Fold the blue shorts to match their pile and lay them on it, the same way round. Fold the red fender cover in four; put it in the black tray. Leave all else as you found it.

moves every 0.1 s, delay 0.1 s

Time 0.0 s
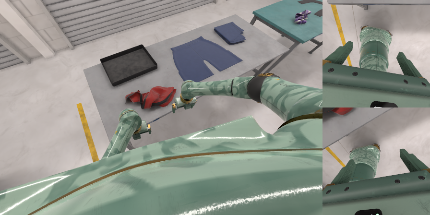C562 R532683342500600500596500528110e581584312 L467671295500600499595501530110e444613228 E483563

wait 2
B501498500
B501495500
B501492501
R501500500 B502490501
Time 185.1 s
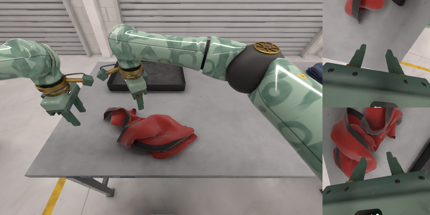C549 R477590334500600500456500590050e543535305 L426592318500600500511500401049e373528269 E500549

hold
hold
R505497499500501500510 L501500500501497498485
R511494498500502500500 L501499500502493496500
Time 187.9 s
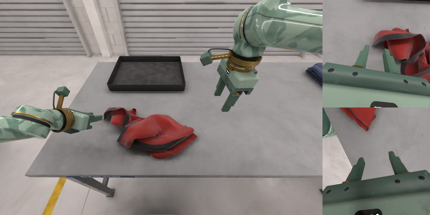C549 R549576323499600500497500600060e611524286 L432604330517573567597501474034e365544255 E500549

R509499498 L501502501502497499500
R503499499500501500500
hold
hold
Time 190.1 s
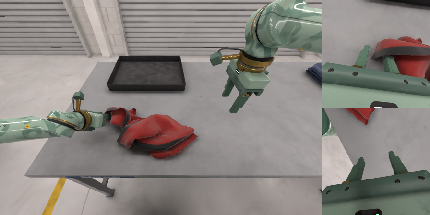C549 R553576322500600500500500600060e614524283 L434616341514569571598500480034e370549266 E500549

hold
hold
L500500499500500500465
hold
hold
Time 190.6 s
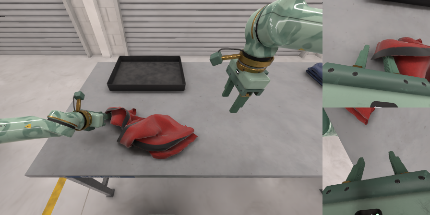C549 R553576322500600500500500600060e614524283 L434616341514569571598500480031e370549266 E500549

hold
hold
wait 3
L501491499497502501500
L502482499494505502500
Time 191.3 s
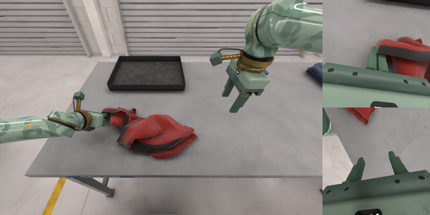C549 R553576322500600500500500600060e614524283 L434615341514570570598500480002e370549266 E500549

L503473498491508503500
L504468497488510504500
L505467497487511504500e503472505
L506469497488511504500e505473507
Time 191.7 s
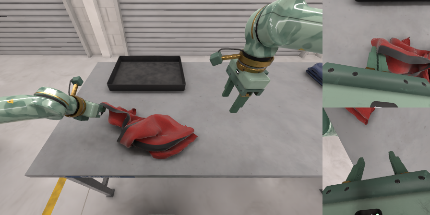C549 R553576322500600500500500600060e614525283 L435603340519580557595501468002e370541266 E500549

L506472497490511505500
L505475497491512506500
L506476498492514506500
L506477497493514506500
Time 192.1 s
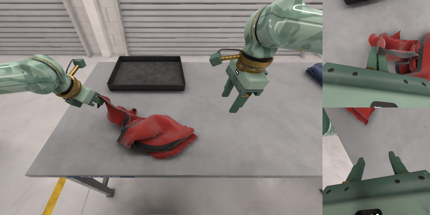C549 R553576322500600500500500600060e614525283 L438592339521589541587502451002e372531269 E500549

L506478497494514506500
L506479497494514507500
L506480498494514507500
L506481498494514506500
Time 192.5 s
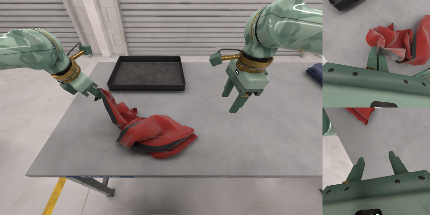C549 R553576322500600500500500600060e614525283 L440582338520594528574504433002e376525274 E500549

L506482497494514506500
L506482497494514507500
L505482497494514507500
L505482497494514507500
